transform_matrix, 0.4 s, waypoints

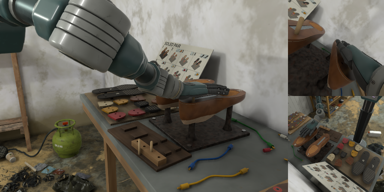R 572 -295 928, 47 -1 -88, 88 -5 47, 30, tips 55 104 74, 27 144 97, 5 153 102, -18 145 97, -40 123 85. Base. Camera 51 -860 1226, 46 83 -32, 87 -49 0
matrix: 0.047 0.883 0.468 0.572 0.999 -0.046 -0.015 -0.295 0.008 0.468 -0.884 0.928; gripper: 0.030; thumb: 0.055 0.104 0.074; index: 0.027 0.144 0.097; middle: 0.005 0.153 0.102; ring: -0.018 0.145 0.097; little: -0.040 0.123 0.085
base: 0.000 0.000 0.000

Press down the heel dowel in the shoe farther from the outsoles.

matrix: 0.049 0.879 0.474 0.569 0.999 -0.052 -0.008 -0.295 0.018 0.473 -0.881 0.907; thumb: 0.056 0.104 0.075; index: 0.027 0.143 0.097; middle: 0.005 0.153 0.103; ring: -0.018 0.144 0.098
